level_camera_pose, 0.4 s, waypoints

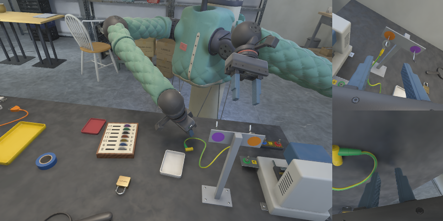R 112 527 589, 40 87 29, -59 0 81, 26. L 228 266 439, -12 58 -81, -98 -22 -2, 50. Camera 560, 2 58 81, 100 -4 0
R528632397540587529441500581026 L557566360488558419402478498050

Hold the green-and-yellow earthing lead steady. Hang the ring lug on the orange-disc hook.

R525624396540587529441500581035 L557566361489558419402478498050
